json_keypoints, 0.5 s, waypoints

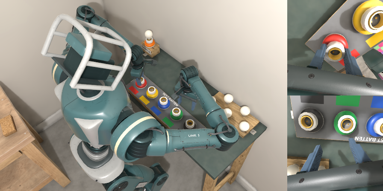R 392 -115 108, -8 -3 -100, -29 96 0, 61. L 347 185 68, 0 0 -100, -83 -56 0, 39. Base. Camera -130 -609 1195, 30 50 -81, 76 -64 -11
{"right": {"points": [402.0, -111.7, 227.3, 404.4, -154.0, 107.9, 380.6, -76.4, 107.5]}, "left": {"points": [346.9, 185.2, 188.1, 322.7, 168.2, 68.1, 371.7, 201.6, 68.1]}, "base": [0.0, 0.0, 0.000]}

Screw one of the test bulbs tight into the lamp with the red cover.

{"right": {"points": [443.4, -122.0, 229.3, 480.3, -148.9, 111.1, 400.9, -131.9, 110.4]}, "left": {"points": [346.7, 185.2, 188.4, 325.6, 170.3, 68.4, 368.4, 199.4, 68.4]}, "base": [-0.6, -0.1, 0.000]}
